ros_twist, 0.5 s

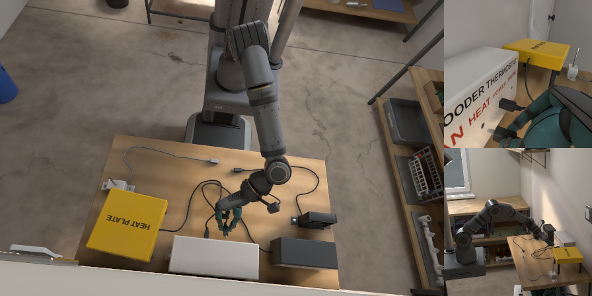R 632 6 50, 65 -1 -76, -1 -100 0, 4, tips 13 25 105, 14 46 106, 6 38 54. Base. Camera 754 -69 751, -46 6 -89, -8 99 11

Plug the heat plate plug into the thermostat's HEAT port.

twist: {linear: {x: 0.015, y: -0.004, z: 0.000}, angular: {x: -0.01, y: 0.14, z: -0.18}}
gripper: {position: 0.000}
thumb: {thumb_x: -0.002, thumb_y: 0.000, thumb_z: 0.000}
index: {index_x: 0.000, index_y: 0.000, index_z: 0.000}
middle: {middle_x: 0.000, middle_y: 0.000, middle_z: 0.000}
cmd_vel: {linear: {x: 0.000, y: 0.000}, angular: {z: 0.000}}
